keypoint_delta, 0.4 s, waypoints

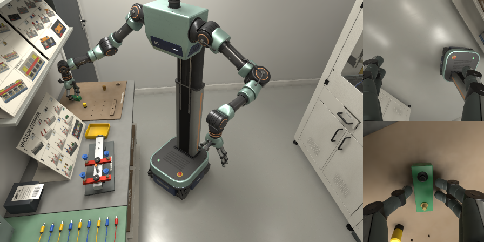R -752 1010 1390, 1 100 2, 21 -2 98, 37, tips 0 -28 146, 12 27 147, -12 27 147. L 158 908 767, 0 100 0, -78 0 62, 126, tips 0 75 145, 12 -74 147, -12 -74 147. Base. Camera 1046, 1 66 75, 100 -1 0

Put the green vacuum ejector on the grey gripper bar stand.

R501502500505499525494500476t500506500i500491500m500494500 L500500500 B500500500
